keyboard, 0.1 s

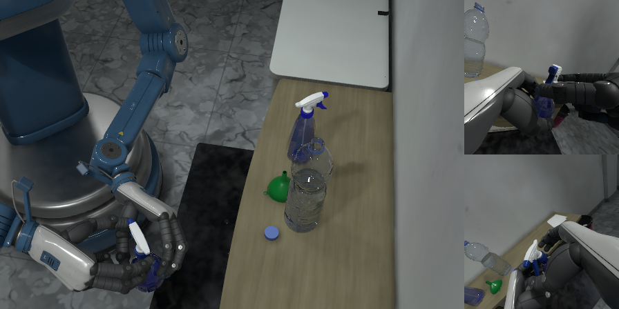R -202 954 508, 76 46 46, 49 7 -87, 86, tips 21 13 176, 34 120 178, 9 120 178, -14 57 94, -30 57 83. L -185 1033 494, -3 44 -90, -96 23 15, 66, tips 22 -22 177, 30 -107 178, 5 -110 178, -18 -105 172, -39 -106 155. Camera 1151, 0 79 61, 100 0 0

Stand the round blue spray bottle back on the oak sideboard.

R> a1 L> x15
